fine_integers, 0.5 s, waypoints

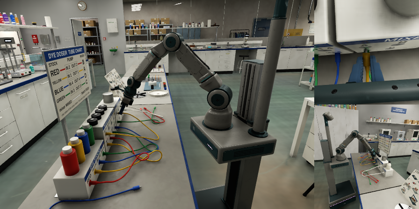R 578 -334 122, 44 -10 -89, -22 -98 0, 13. Base. Camera 581 835 599, -20 -91 -35, -97 22 -3
57797,-33443,12225,29849,-3247,7177,1315,0,0,0

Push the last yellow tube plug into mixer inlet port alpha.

59945,-33866,12302,29843,-3231,7188,17,-11,0,-2
